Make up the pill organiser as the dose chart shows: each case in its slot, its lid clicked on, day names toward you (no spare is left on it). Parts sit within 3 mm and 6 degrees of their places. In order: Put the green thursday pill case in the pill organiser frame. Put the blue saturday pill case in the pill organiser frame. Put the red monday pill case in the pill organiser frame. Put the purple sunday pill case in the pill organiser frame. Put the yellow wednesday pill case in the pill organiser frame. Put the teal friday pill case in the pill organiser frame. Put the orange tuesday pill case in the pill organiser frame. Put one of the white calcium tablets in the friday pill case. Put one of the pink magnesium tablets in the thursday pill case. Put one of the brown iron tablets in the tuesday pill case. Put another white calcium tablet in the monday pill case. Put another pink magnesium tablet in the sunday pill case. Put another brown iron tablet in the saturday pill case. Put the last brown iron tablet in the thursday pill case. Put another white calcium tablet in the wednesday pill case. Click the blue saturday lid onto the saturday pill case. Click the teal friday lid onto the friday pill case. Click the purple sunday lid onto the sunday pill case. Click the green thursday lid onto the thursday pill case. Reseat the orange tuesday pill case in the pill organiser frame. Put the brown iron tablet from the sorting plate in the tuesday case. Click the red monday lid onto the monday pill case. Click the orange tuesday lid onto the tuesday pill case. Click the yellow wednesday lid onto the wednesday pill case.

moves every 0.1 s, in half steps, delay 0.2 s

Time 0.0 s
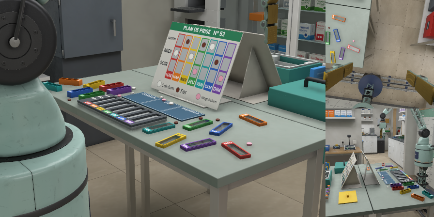C518 R580550523500600500561500421176e504386481

hold
B500503500
B500510500
B500520500
B500530500
B500539501
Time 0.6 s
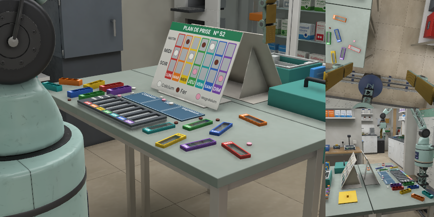C518 R577550526500600500561501421176e502386484

B501547501
B501553501
B500558500
B500561500
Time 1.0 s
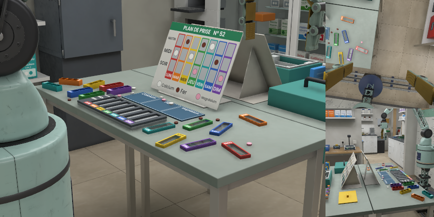C518 R566551542500600500561500421176e490386500

B501563501
B501564501
B500562501
B500559500
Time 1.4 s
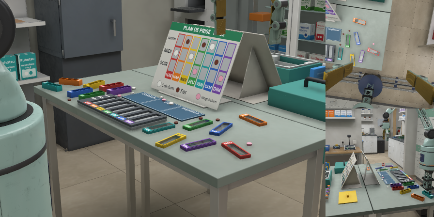C518 R549550564500600500561500421176e473386522

B501555500
B501550501
B500542501
B500534500
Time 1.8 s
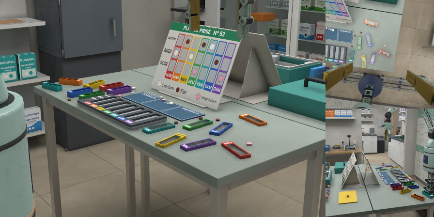C518 R534550584500600500561500421176e458386541

B501525500
B501515500
hold
hold
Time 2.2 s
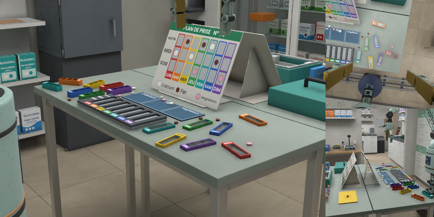C518 R527550594500600500561499421176e451386551

hold
hold
hold
hold
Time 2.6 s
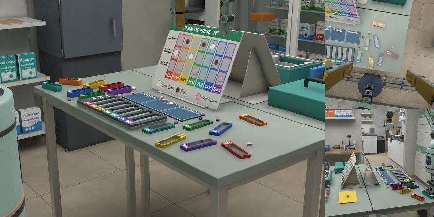C518 R527550593500600500561500421176e452386550

R487510518500506500460
R468522538500514500460
R452534562500520500460
R442538576500524500460
R435542581500526500461
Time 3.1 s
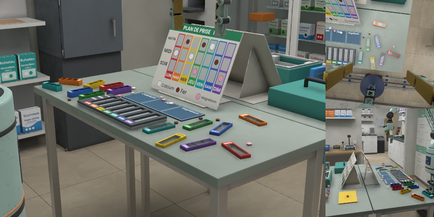C518 R522554599500600500556500417166e451387556

R434544582502528499500
R435544581503528501500
R435542581503526501500
R435544581504526503500
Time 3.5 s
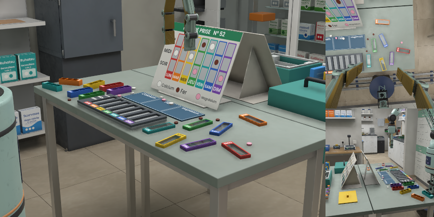C518 R509563616501600498537498407120e448390569

R435544581505528502500
R435544581505528502500
R434544582504526503500
R435544584503526501500
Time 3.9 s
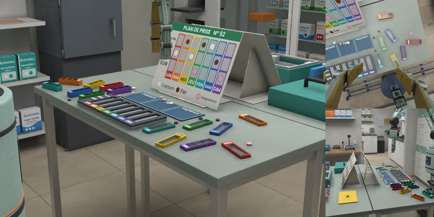C518 R495573633501600498517498401120e445395583

R435544581504526500500
R435542581505528502500
R436542583505528502500
R436544583504526503500
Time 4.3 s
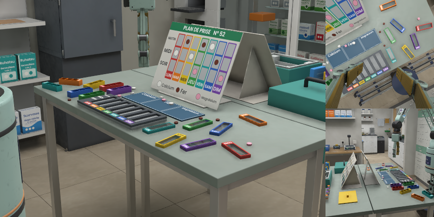C518 R480582651501600498496498400120e441402598

R435544581504526503500
R435544581505528502500
R436544583504528500500
R434544582504526500500
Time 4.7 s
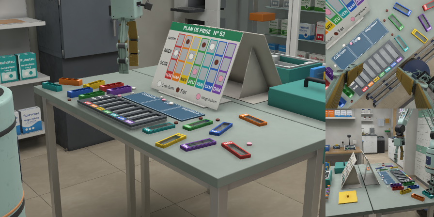C518 R467592669500600498475498403120e435411613

R435544584505526502500
R436544583505526502500
R436542583505528502500
R436544583504528500500
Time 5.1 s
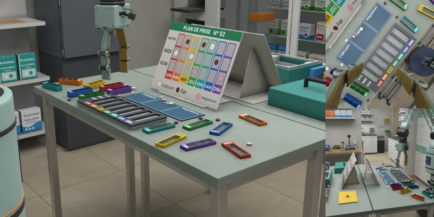C518 R452601686501600498455499410120e427421627

R435544581504526500500
R436544583505526502500
R437544580505526502500
R447538569504522500500
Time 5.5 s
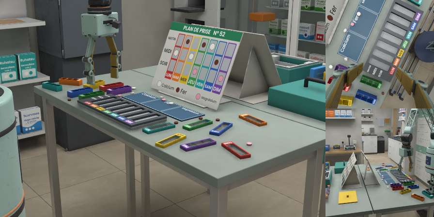C518 R438611704501600498438499422120e418433640

R458528554504518500500
R472518538505512502500
R484510521505506502500
R496504509
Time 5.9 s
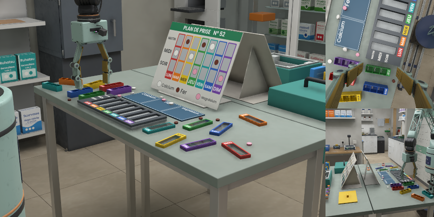C518 R427618717501600498426499433120e412442647

hold
hold
hold
R503516501
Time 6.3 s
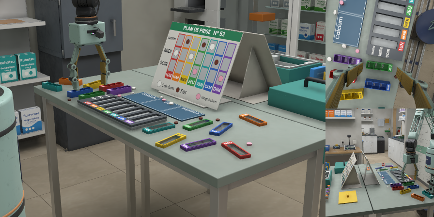C518 R426619719500600500425500434120e412442647

R504534500
R504544500
R502540499
R502526499
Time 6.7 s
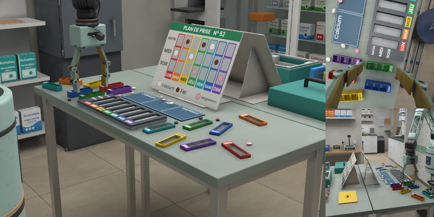C518 R427624719500600500425500434120e413446650

R501512502
R500502500
hold
hold
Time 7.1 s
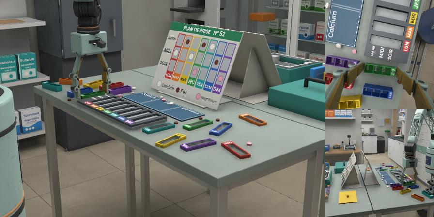C518 R427629719500600500425500434120e413449651

R500500500500500500476
hold
hold
hold
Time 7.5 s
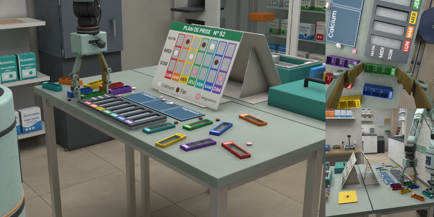C518 R427629719500600500425500434110e413449651

hold
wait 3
R500476500
R503450496
R517434476
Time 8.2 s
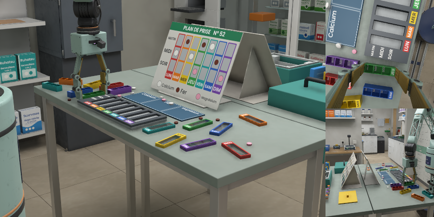C518 R427629719500600500425500434105e413448651

R535438454498502501500
R553462431498504501500
R561484416496504502500
R565500414496504502500
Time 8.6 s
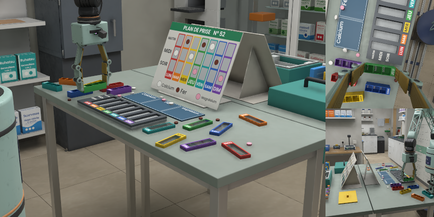C518 R432616713500600501424501435105e417435642

R565500414
R564500412497502499500
R565502414497504499500
R565500414
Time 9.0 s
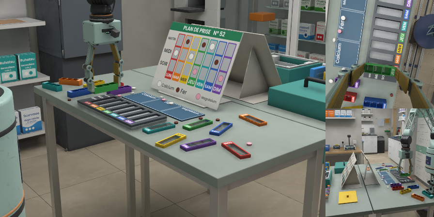C518 R446615694499600501423500436105e428429633

R560504419495504498500
R547520437
R532530457496502497500
R514530479
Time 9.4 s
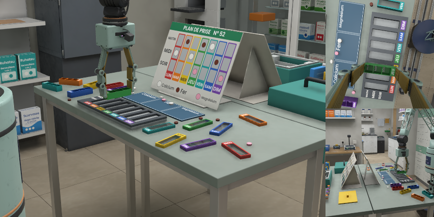C518 R460616676499600501421500439105e439426627

R504520494
hold
hold
hold
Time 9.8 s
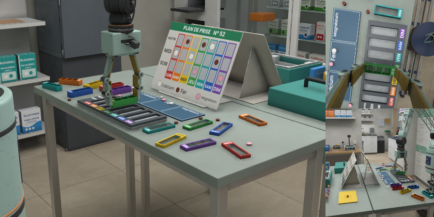C518 R463621672500600500421500439105e441429628

R500500500
hold
hold
R503502501
R504506503
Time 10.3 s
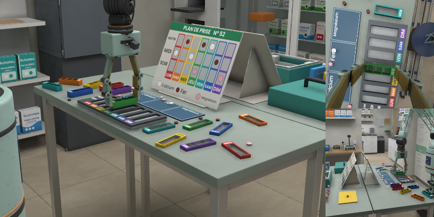C518 R463621672500600500421500439105e441429628

R504508503
R501510502
R500512500
R499512498
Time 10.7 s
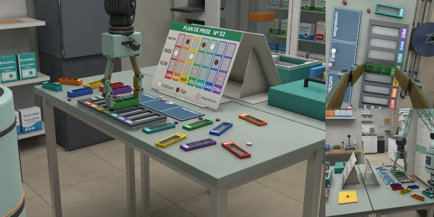C518 R463623672500600500421500439105e442431629

R499510498
R498508501
R500508500
R500506500
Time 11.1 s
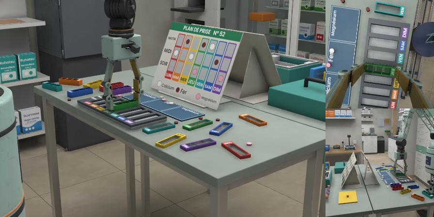C518 R463625672500600500421500439105e442432630

hold
hold
R500500500500500500513
hold
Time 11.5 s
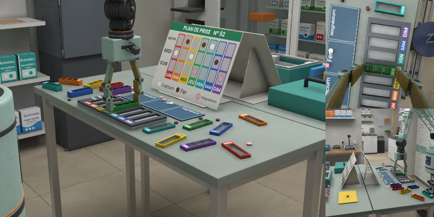C518 R463626672500600500421500439105e443433630

hold
hold
hold
hold
R500496500
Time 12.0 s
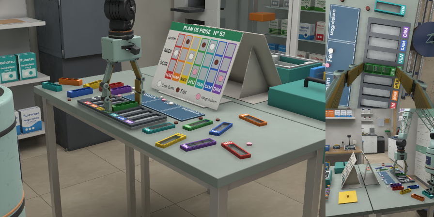C518 R463626672500600500421500439118e443433630

R497478504
R492460511
R470462538
R446476567498498501500
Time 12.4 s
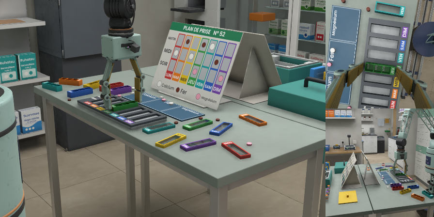C518 R462621673500600500421500439118e441430628

R432492583
R433500585500498500500
R435502584
R432502583503498501500
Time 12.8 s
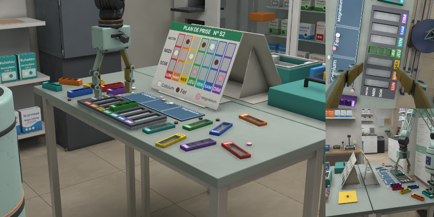C518 R449618689500600499421500438118e429431635

R432502583503498501500
R433502585503498501500
R433502585
R432502583504496503500
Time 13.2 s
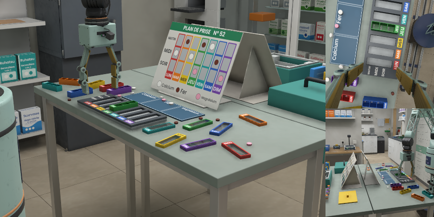C518 R435618707501600499422500437118e418437643

R434502582
R435502581
R444502571
R456502555503498501500
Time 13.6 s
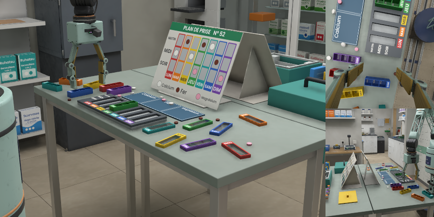C518 R420619725500600498423499436118e407445650

R471502537
R484502521
R493500508
hold
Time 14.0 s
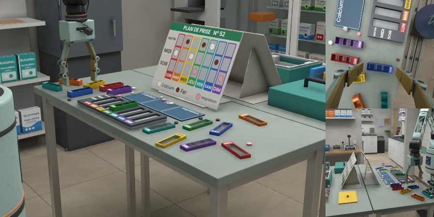C518 R413619734500600498424499435118e402450654

R500500500503500501500
hold
R500502500
R500518500
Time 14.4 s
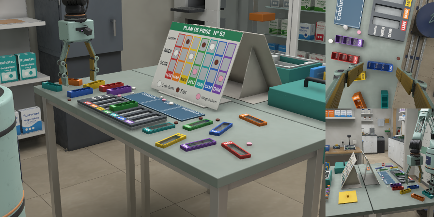C518 R413619734500600500424500435118e402449653

R499534498
R499544498
R500538500
R500526500
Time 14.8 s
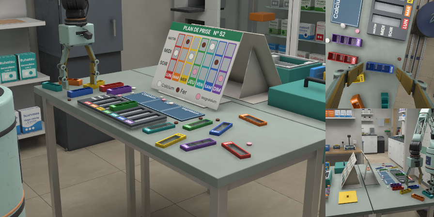C518 R413625734500600499424500435118e403453655

R502512499
R500502500
hold
hold
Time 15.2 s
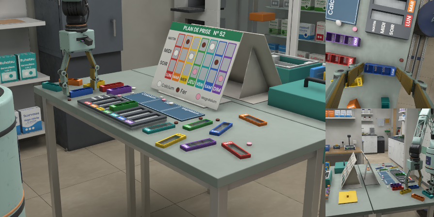C518 R413629734500600500424500435118e403456657

R499500498500500500478
hold
R500500500
hold
hold
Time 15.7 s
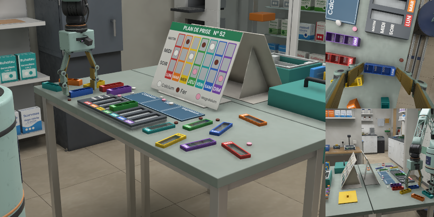C518 R413629734500600500424500435111e403456657

hold
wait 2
R500476500
R503452496
R518434478
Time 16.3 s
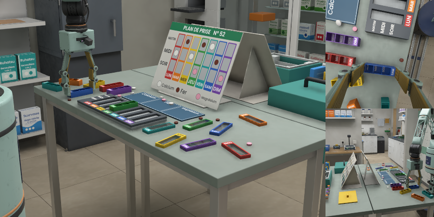C518 R413628734500600500424500435105e403454656

R537440457
R553460436
R562484422498502501500
R566500418
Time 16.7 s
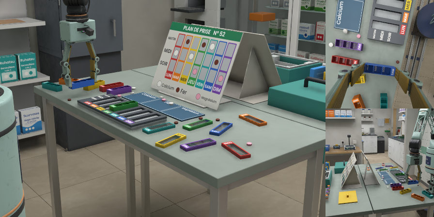C518 R418616727500600501424501435105e407441648

R566500418
R566498418
R565500416495502498500
R566500418
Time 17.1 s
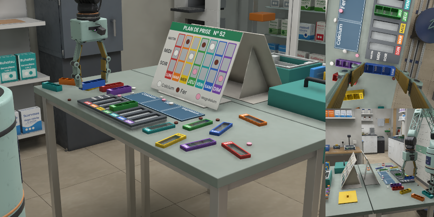C518 R432615710499600502423501436105e417434640

R566500418
R566502418497502499500
R566500418
R566500418
